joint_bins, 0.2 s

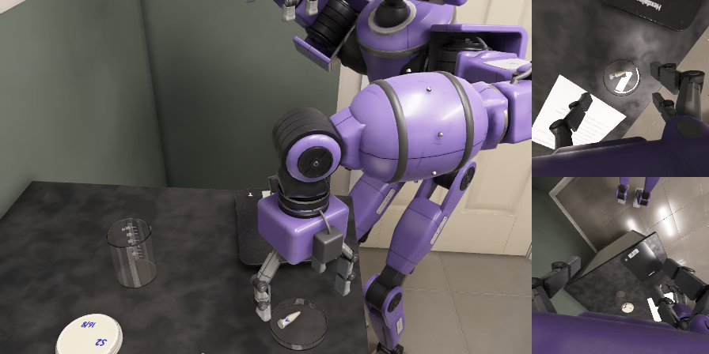R joints 161 65 -78 100 -44 109 -101, 410 -49 1318, 0 0 -100, 0 100 0, 128. L joints 131 77 -98 81 -71 86 -67, 660 296 1038, 0 -1 -100, -99 10 0, 107. Torso joints 391. Camera 1000 628 1568, -53 -63 -57, -76 65 0

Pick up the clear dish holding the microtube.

128 128 128 128 128 128 128 255 127 129 122 133 126 120 129 213 128
